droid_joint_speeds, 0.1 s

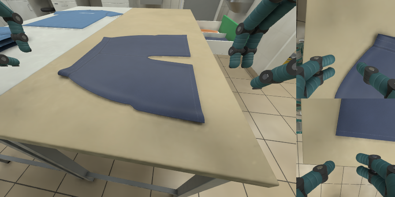R joints 120 62 -119 130 92 -53 84, 355 -167 334, 10 0 -100, 100 1 10, 34, tips 0 -26 146, 12 25 147, -12 25 147. L joints 101 78 -102 117 -87 64 57, 420 273 333, 10 -1 -100, 100 0 10, 34, tips 0 26 146, 12 -25 147, -12 -25 147. Torso joints 486. Base. Head 0 46. Camera 189 0 435, 70 0 -72, 0 -100 0

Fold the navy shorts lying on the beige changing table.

[-0.01, -0.02, 0.00, -0.04, 0.02, 0.00, -0.03, 0.73, 0.000, 0.000, 0.000, 0.000, 0.000, 0.000, 0.000, 0.000, 0.000, -0.01, -0.02, 0.00, -0.05, 0.02, 0.00, -0.03, 0.73, 0.000, 0.000, 0.000, 0.000, 0.000, 0.000, 0.000, 0.000, 0.000, 0.000, 0.011, 0.001, 0.00, 0.00, 0.00]
